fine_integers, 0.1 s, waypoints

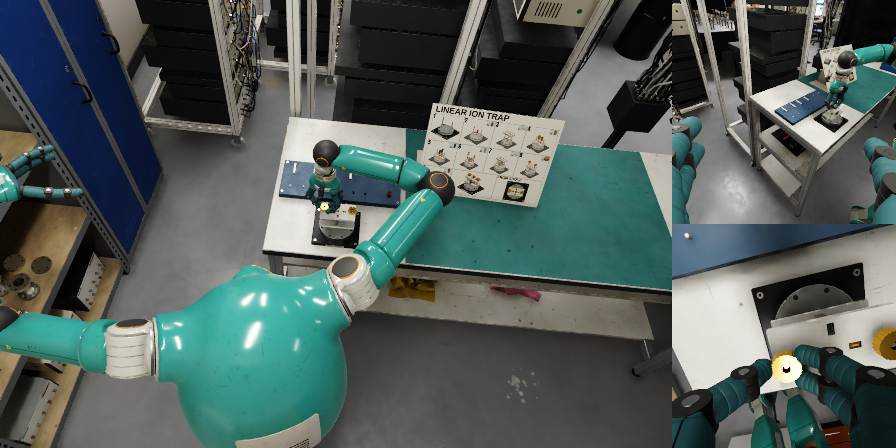R 394 -292 120, 0 0 -100, -55 -84 0, 16, tips 0 -17 145, 12 16 146, -12 16 146. L 419 318 450, 35 -87 -34, -92 -38 2, 126, tips 0 75 145, 12 -74 147, -12 -74 147. Base. Camera -393 -2 1272, 51 -22 -83, -32 -95 5
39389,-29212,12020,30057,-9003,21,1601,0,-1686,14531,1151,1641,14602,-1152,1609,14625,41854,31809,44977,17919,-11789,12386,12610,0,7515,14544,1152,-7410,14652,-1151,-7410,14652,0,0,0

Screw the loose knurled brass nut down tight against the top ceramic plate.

39529,-29456,12006,23231,-21100,11,196,0,-912,14272,1151,1076,14419,-1152,1172,14415,41885,31794,44977,17967,-11770,12413,12610,0,7516,14543,1152,-7410,14652,-1151,-7410,14652,-3,-24,0
